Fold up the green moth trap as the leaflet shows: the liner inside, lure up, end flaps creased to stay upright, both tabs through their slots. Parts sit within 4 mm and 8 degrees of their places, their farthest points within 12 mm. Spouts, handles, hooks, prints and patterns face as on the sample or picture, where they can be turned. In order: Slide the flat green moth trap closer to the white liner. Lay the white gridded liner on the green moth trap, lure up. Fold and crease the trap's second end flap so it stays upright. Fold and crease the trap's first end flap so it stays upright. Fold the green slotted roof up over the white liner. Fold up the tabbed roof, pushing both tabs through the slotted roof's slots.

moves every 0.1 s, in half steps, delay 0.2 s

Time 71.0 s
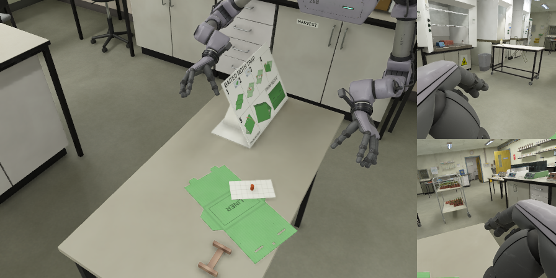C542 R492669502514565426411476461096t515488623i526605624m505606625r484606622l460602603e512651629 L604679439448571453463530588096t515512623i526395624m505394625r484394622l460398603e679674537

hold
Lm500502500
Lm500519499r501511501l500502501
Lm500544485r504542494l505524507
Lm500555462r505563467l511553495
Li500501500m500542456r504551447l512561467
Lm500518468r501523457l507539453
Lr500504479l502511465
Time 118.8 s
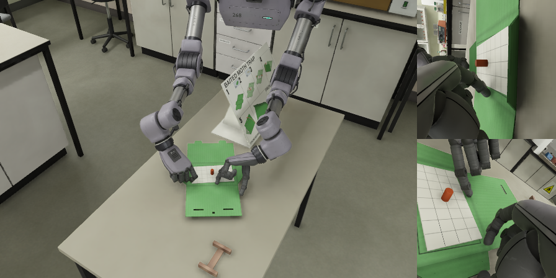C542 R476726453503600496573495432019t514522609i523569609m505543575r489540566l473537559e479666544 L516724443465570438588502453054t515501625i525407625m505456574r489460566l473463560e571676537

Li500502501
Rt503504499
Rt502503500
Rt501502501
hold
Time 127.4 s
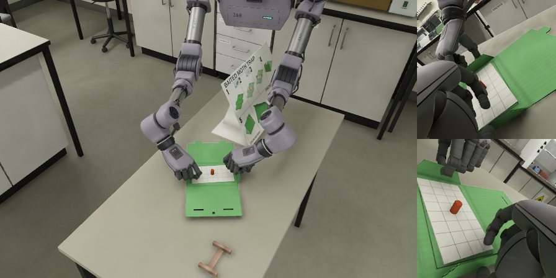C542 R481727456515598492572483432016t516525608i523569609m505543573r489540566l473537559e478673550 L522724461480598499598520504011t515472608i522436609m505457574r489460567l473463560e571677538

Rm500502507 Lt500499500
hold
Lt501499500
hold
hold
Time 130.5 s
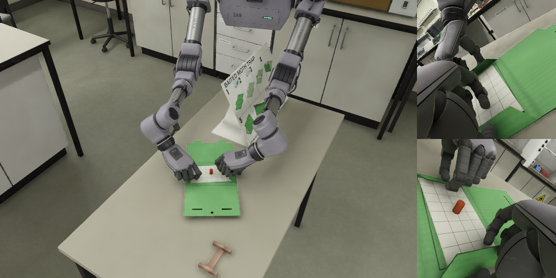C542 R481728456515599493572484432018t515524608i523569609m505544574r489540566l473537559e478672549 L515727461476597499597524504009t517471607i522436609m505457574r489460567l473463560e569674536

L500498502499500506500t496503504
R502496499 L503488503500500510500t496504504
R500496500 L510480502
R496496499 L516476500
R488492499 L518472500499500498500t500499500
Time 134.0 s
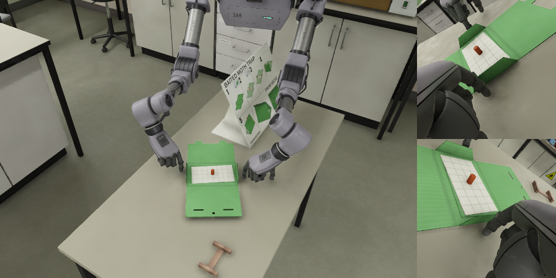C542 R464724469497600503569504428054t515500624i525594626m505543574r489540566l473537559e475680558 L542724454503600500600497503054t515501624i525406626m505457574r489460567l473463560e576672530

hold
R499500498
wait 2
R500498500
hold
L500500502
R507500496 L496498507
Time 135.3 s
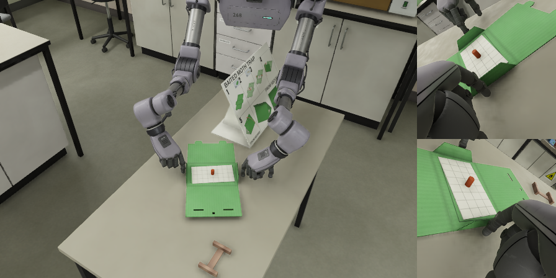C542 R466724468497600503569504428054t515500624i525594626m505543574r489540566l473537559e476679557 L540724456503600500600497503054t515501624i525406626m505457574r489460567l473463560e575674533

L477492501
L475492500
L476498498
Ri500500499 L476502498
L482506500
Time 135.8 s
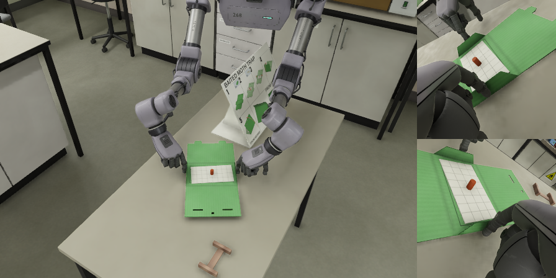C542 R467724468497600503569504428054t515500624i525593626m505543574r489540566l473537559e477679557 L535722458503600500600497503053t515501624i525408626m505457574r489460567l473463560e571673534

Ri500502499 L488508499i500497499
L494508501
Ri500503500 L496506499i500496499
Li500495499
Ri501504500 L500504500
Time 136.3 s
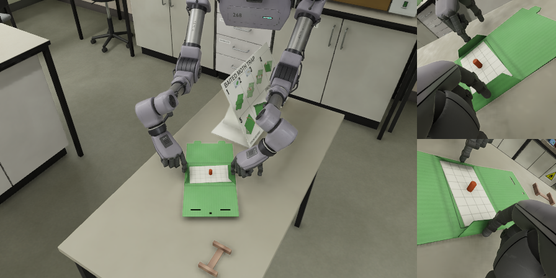C542 R467724468497600503569504428053t515500624i525591625m505543574r489540566l473537559e477679557 L531723457503600500600497503053t515501624i525409626m505457574r489460567l473463560e569672533

hold
Li500496500
Ri501505499 Li500496500
Li500495500
L500504502
Ri501506499
hold
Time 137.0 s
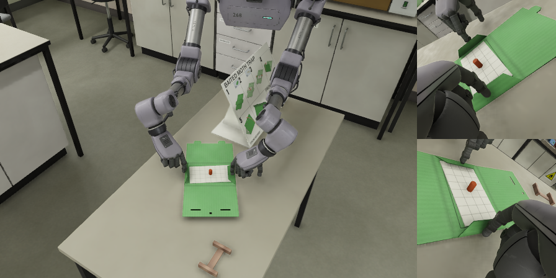C542 R467724468497600503569504428053t515500624i525592626m505543574r489540566l473537559e477679557 L531723457503600500600497503053t515501624i525407626m505457574r489460567l473463560e569672533

hold
Ri501507499 L503496503
L506486501i501494499
L512478501
Ri500502500 L515474499i500498500
R496498499 L519476496i500500501
R490498500i500499500 L522480493i500501500
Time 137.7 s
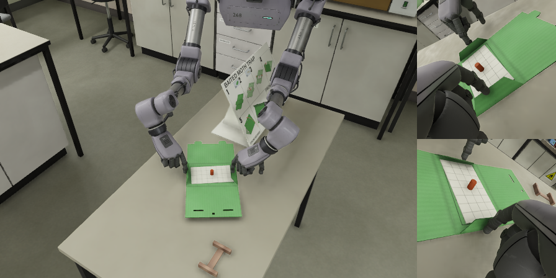C542 R467724468497600503569504428056t515500624i525598625m505543574r489540566l473537559e477679557 L533720457503600500600497503056t515501624i525402625m505457574r489460567l473463560e570673533

R486500499i500496500 L528490488i500504500
R486500499 L528502486
R487500501i500497500 L523518489i500503500
R489502503i500498501 L515530491
R490502506i500499501 L506532493
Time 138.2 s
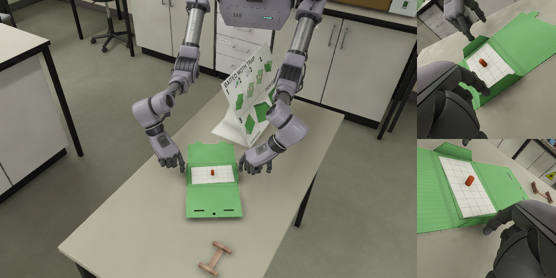C542 R464724468497600503569504428054t515500624i525594625m505543574r489540566l473537559e475679557 L540718455503600500600497503054t515501624i525406625m505457574r489460567l473463560e574672531

R492502506 L501528494
hold
L498504500
L500500500
hold
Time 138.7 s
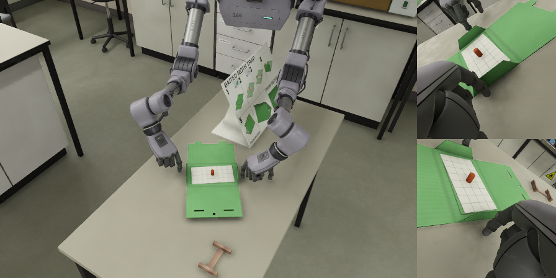C542 R462724469497600503569504428054t515500624i525593626m505543574r489540566l473537559e474679558 L540724454503600500600497503054t515501624i525407625m505457574r489460567l473463560e575671530

R502500499 L500500500
R515500497 L492500498
R528500496 L487502495500498500500
R528500496 L486500497
R519500498 L490500500
R509500496 L493500504500504500500
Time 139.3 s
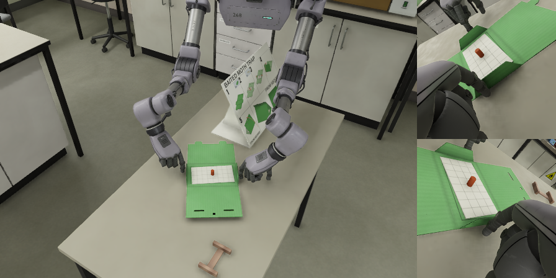C542 R467724468497600503569504428054t515500624i525593626m505543574r489540566l473537559e477680557 L538724453503600500600497504054t515501624i525407625m505457574r489460567l473463560e574670529

R504500491 L499500512500506500500i500499500
R504498484 L504500519500510500500
R507500481 L506502524500512500500
R509500480500498500500 L505500528500514500500
R510498476 L503500530502514500500
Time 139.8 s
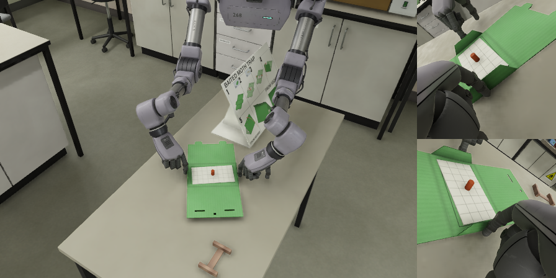C542 R468724466497600503569504428054t515500624i525593626m505543574r489540566l473537559e478678556 L538724456503600500600497499054t515501624i525407625m505457574r489460567l473463560e573671531

R512500476 L501500531502516500500
R514500477 L499500531500516500500
R515500479 L497500530500516500500
R517500480 L495500530500514500500
R520500478 L493502529500514500500
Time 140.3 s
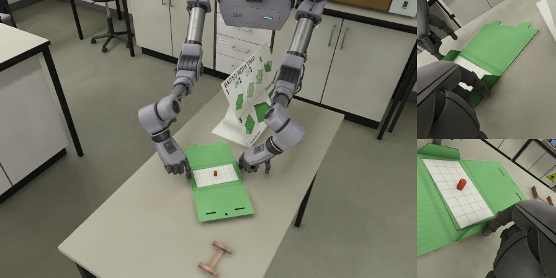C542 R471724460497600503570504429054t515500624i525593626m505543574r489540566l473537559e480672549 L538724464503600499599497484054t515501624i525407625m505457574r489460567l473463560e573676536

R522500479 L491500529502516500500
R521500480 L489500526502516499500
R520498484 L490500522500512498500
R517500488 L491500518500510500500
R512500493 L492500515500508500500
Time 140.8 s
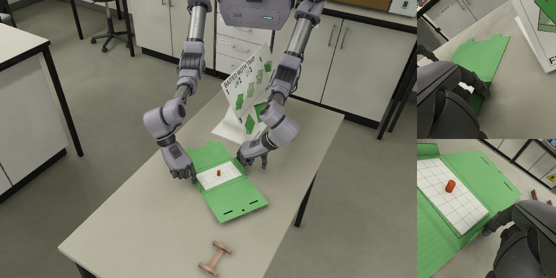C542 R477724455497600503570504429054t515500624i525593626m505543574r489540566l473537559e482668545 L536724471503600499596496472054t515501624i525407625m505457574r489460567l473463560e570678540

R507500496 L494500507
R502500499
hold
hold
hold
R497500497 L506500501
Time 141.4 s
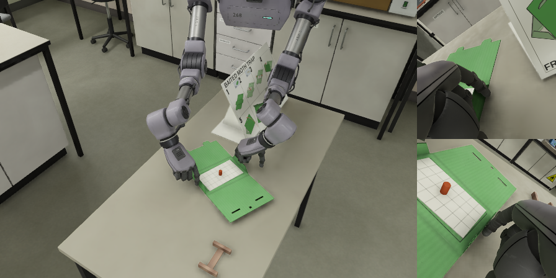C542 R478724454497600503570504429054t515500624i525593626m505543574r489540566l473537559e483667544 L535724473503600499595496468054t515501624i525407625m505457574r489460567l473463560e569678541

R491498494 L509498504
R489486493 L511488507
R489470493 L509472506
R493454494 L505454503
R497448497 L503446503
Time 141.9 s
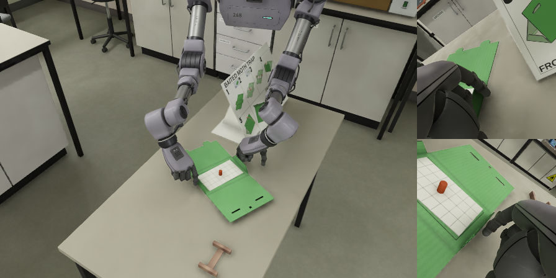C542 R477722453497600503570504429054t515500624i525593626m505543574r489540566l473537559e482665543 L537722474503600499595496468054t515501624i525406625m505457574r489460567l473463560e569679542

R498464500 L500462500
R500486502
hold
R500500500
B500501499
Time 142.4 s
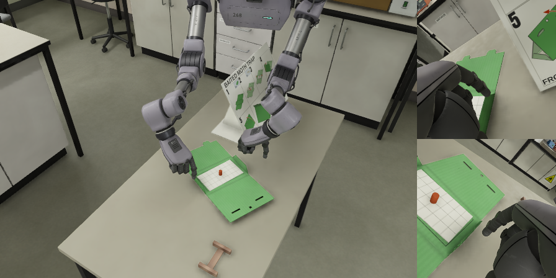C542 R476714452497600503570504429054t515500624i525593626m505543574r489540566l473537559e482665543 L537714475503600499595496468054t515501624i525406625m505457574r489460567l473463560e569679541

B502510490
B506524474
B511539458
L507498496 B514548449
B515550447
B512543454
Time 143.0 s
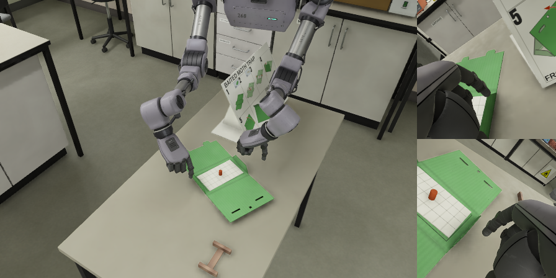C542 R474714453498600503565504424054t515500624i525593626m505543574r489540566l473537559e485665543 L536714472503600499593496462054t515501624i525406625m505457574r489460567l473463560e572679536

B508529469
B503512486
hold
hold
hold
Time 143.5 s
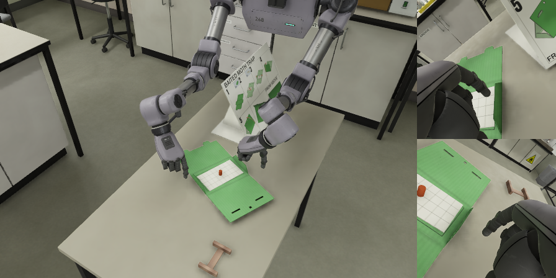C542 R470714455498600503554504416054t515500624i525593626m505543574r489540566l473537559e494665543 L535714464503600498586496450054t515501624i525406625m505457574r489460567l473463560e578679524

hold
hold
hold
hold
hold
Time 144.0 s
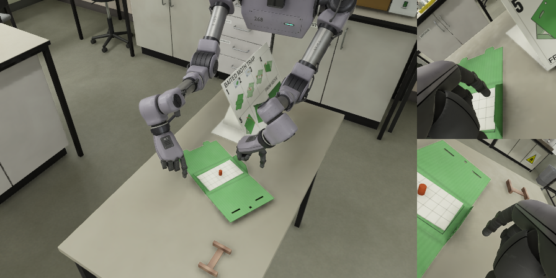C542 R470714455498600503554504416054t515500624i525593626m505543574r489540566l473537559e493665543 L534714465503600498587496450054t515501624i525406625m505457574r489460567l473463560e578679524

R479486501493506502500t500503500i500499500 L504492484499490498500t500497500i500503500
R457470506486514505500t500507496i500496499 L508484469498480493500t500494497i499506497
R442456517480520505500t500510491i499492494 L509480455498474493500t500491492i499509492
R445450530476520506500t500511487i499490490 L510478449496470493500t500490488i499510488
R473466551478514505500t500509488i499490487 L513480446496466493500t500490487i499510487
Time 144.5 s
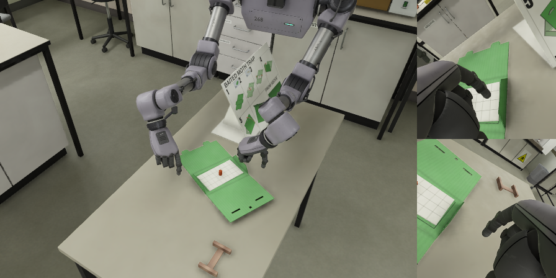C542 R464710456496600497549500413047t515505622i524590625m505543574r489540566l473537559e492667545 L535712461506600498591493458046t515496623i524412624m505457574r489460567l473463560e578678523

R508488570485506503500t500504493i500497493 L511482445497464495500t500494499i500504500r500500499l500500499
R538514573494500499500t500503497i500497494 L512486443497466497500t501486498i499513497m500500498r500500497l500500498
R554528567501494496500t500502500i500498500 L511490439496466499500t500499497i500501497m500500501r500500499l500499500
R560538556506490493500t500508499i499491498m500500498r500500498l500500498 L509498436496466501500t500497498i500503498m500500499l500499500
R563542553508488492500t500500499i500498498m500501500r500500501l500500501 L509506438497466505500t500504497i501496498m500500501r500500502l500500501
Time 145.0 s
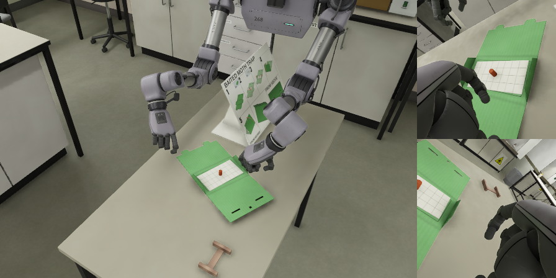C542 R463705470492598484542488410030t516516609i524578611m505543574r489540566l473537559e494683562 L538708447511599498599489487022t516480613i523428613m505456573r489460565l473463559e580674516

R564546551510488492500m500500501r500500501l500500501 L508520440498466508500t500503498i500497499r500500501
R564546549510488492500r500500501 L507530444497470512500t500503498
R561548546510486492500i500502500 L509540453497474512500
R552552539508488492500 L509542461499478512500
R533558525506492493500 L507540473500484510500
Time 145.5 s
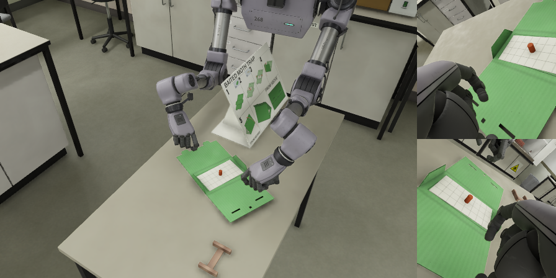C542 R481718485500600491551492415028t515516608i524576609m505543575r489540566l473537560e506692574 L541713430505600499598495518028t516483608i524423610m505457574r489460566l473463560e586670508

R513554507 L504530483498490508500
R500538498 L502520490499494506500
R499522498 L501512496
L500506498
R500502500
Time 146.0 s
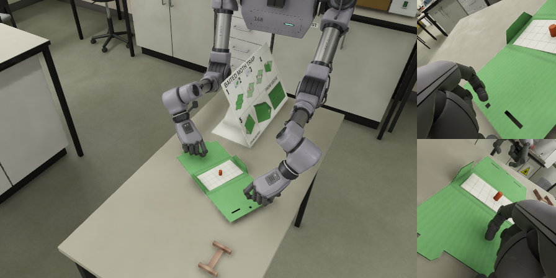C542 R486729488504600494554493416029t515516608i524577610m505543575r489540566l473537560e509694577 L542720426499600500596501527029t516484608i524423610m505457574r489460566l473463560e589670506

L500500500
Rt500500501
R498502500
R494500492497500497500
R490500483495500497500
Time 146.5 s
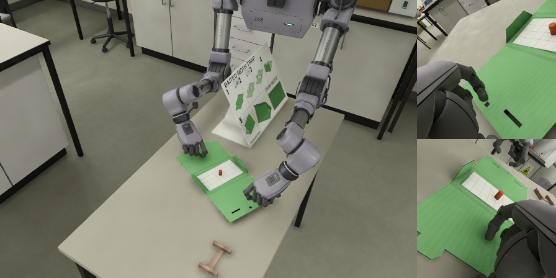C542 R486729488504600494554493416029t516516608i524577610m505543575r489540566l473537560e509694577 L542720426499600500596501527029t516484608i524423610m505457574r489460566l473463560e589670506

R484500480495498497500t499500501
R481502477499494498500
R477502476498492500500
R474502471498492500500
R471502468500490500500
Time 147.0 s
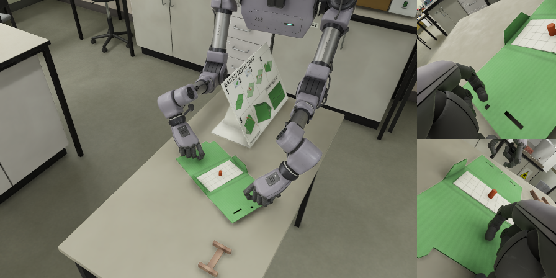C542 R482729483506600492556490418028t516517608i524577610m505543575r489540566l473537560e505692575 L542720426499600500596501527029t516484608i524423610m505457574r489460566l473463560e589670507

R470502464500488500500t498499501
R470502462498488500500
R473502460498490500500
R477502459500490500500
R479502460500488500500
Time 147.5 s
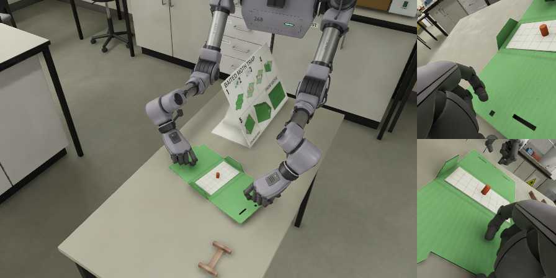C542 R475729474507599492563490423028t515517609i524577610m505543575r489540566l473537560e496686565 L542720426499600499596501527029t516484608i524423610m505457574r489460566l473463560e589670507

R479502460498488500500t499499500
R482502463498490500500
R487502470
R493502478498496500500
R497502489
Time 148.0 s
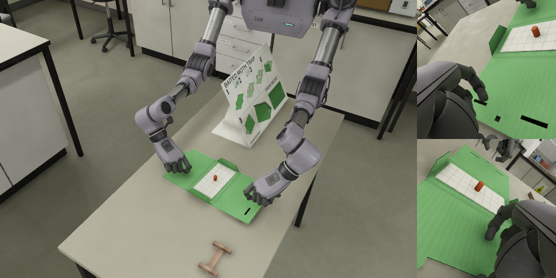C542 R470729465508599493570490429029t515516608i524577610m505543575r489540566l473537560e489673552 L542720426499600499596501527029t516484608i524423610m505457574r489460566l473463560e589670507

R499502496500498500500
hold
Rt500499501
R500502502 L497500503
R498498510500506500500 L481500518500508500500
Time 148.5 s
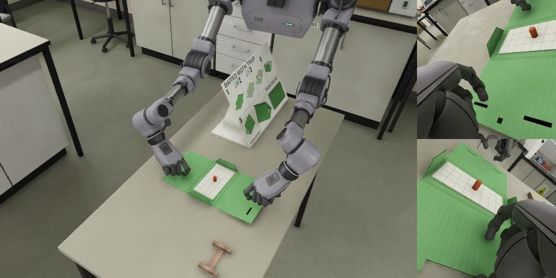C542 R469729462508599493571490431029t515516608i524577610m505543575r489540566l473537560e487667547 L542720426499600500596501527029t516484608i524423610m505457574r489460566l473463560e589670507

R500496518500510500500 L462500536500518500500
R505496528501508502500 L446500553500528500500
R511498530503504503500t500501500 L438500561500532500500
R516500527503502503500 L435498562500534498500
R516502527503500503500 L435498562500534498500
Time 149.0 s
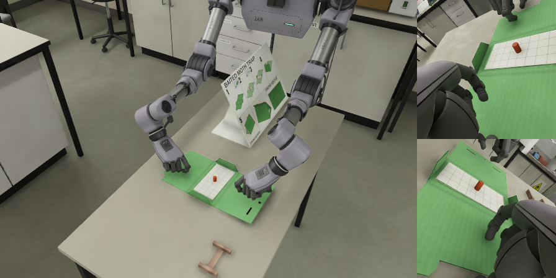C542 R470728466506600494568491427030t515515609i524577610m505543575r489540566l473537560e489673552 L533720434499600499599501513029t516484608i524423610m505457574r489460566l473463560e585670509

R513506522503500503500 L435500564500534498500
R509510513 L438504561500532500500
R505508505 L449520547502526500500
Rt501500500 L466536531502518500500
R502504500500498500500 L484534515
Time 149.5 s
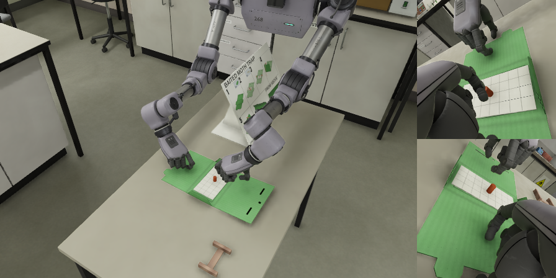C542 R473729471504600496567494426028t515517608i524577610m505543575r489540566l473537560e493680558 L517720450499600499599500483029t516484608i524423610m505457574r489460566l473463560e574669515

Rt501499500 L495522505500502500500
R502504500500500500500 L499508496
L498502493
L496500493
L496500493
